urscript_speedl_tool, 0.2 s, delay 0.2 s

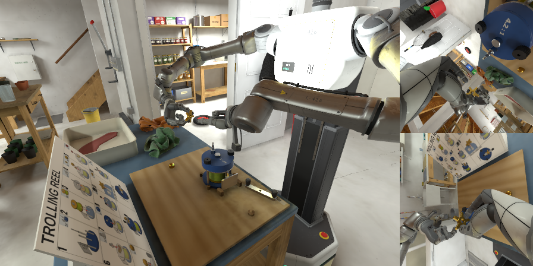R -58 262 698, 85 2 -52, -39 68 -61, 9, tips 15 30 134, 18 63 135, 7 49 68, -11 46 60. L 6 257 636, -86 15 49, -51 -35 -79, 22, tips 14 -24 134, 16 -77 135, 6 -47 81, -11 -43 71. Base. Camera 498, -2 43 90, 100 4 0

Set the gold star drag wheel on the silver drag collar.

speedl(in_tool([-0.001, 0.000, -0.002, -0.01, 0.03, 0.03]), a=5) # right
rq_move(255) # right
set_thumb([0.000, 0.000, 0.000]) # right
set_index([0.000, 0.000, 0.000]) # right
set_middle([0.000, 0.000, 0.000]) # right
set_ring([0.000, 0.000, 0.000]) # right
speedl(in_tool([-0.007, -0.024, 0.042, 0.05, -0.20, 0.19]), a=5) # left
rq_move(201) # left
set_thumb([0.000, 0.000, 0.000]) # left
set_index([0.000, 0.000, 0.000]) # left
set_middle([0.000, 0.000, 0.000]) # left
set_ring([0.000, 0.000, 0.000]) # left
set_base([0.000, 0.000, 0.00])
